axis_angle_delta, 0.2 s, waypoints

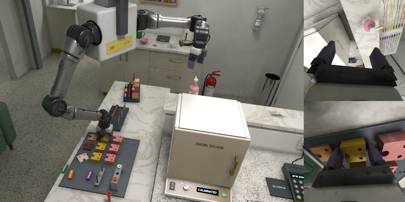R 125 -180 31, 0 0 -100, 87 49 0, 68. L 485 209 560, 0 0 -100, 0 100 0, 94. Base. Camera 1034 -961 1134, -48 68 -56, 78 62 7

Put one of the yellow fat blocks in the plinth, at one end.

right position: 0.0 0.0 0.0; rotation: -0.99 0.12 0.00 0.5; gripper: 4.5
base: 0.0 0.0 0.0
